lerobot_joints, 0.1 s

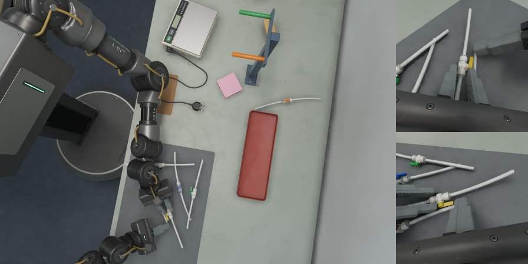R joints 46 43 -74 97 -24 -22 -114, 579 -158 18, 53 52 -67, 70 -71 -1, 0. L joints 37 7 -71 87 -7 -53 -137, 556 -100 17, 62 -45 -64, -66 -74 -12, 18. Torso joints 796. Base. Camera 576 93 1175, -4 10 -99, 89 46 1
{"right_j1.pos": 45.7, "right_j2.pos": 42.6, "right_j3.pos": -74.1, "right_j4.pos": 97.2, "right_j5.pos": -23.5, "right_j6.pos": -22.1, "right_j7.pos": -114.5, "right_grip.pos": 0, "left_j1.pos": 36.9, "left_j2.pos": 7.2, "left_j3.pos": -71.4, "left_j4.pos": 87.4, "left_j5.pos": -6.6, "left_j6.pos": -52.9, "left_j7.pos": -137.3, "left_grip.pos": 17, "t1.pos": 796.4, "forward.pos": 0.0, "left.pos": 0.0, "turn_left.pos": 0.0}

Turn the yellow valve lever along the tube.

{"right_j1.pos": 45.7, "right_j2.pos": 42.6, "right_j3.pos": -74.1, "right_j4.pos": 97.2, "right_j5.pos": -23.6, "right_j6.pos": -22.1, "right_j7.pos": -114.5, "right_grip.pos": 0, "left_j1.pos": 36.9, "left_j2.pos": 7.2, "left_j3.pos": -71.4, "left_j4.pos": 87.4, "left_j5.pos": -6.6, "left_j6.pos": -52.9, "left_j7.pos": -137.3, "left_grip.pos": 0, "t1.pos": 796.4, "forward.pos": 0.3, "left.pos": 0.0, "turn_left.pos": 0.0}
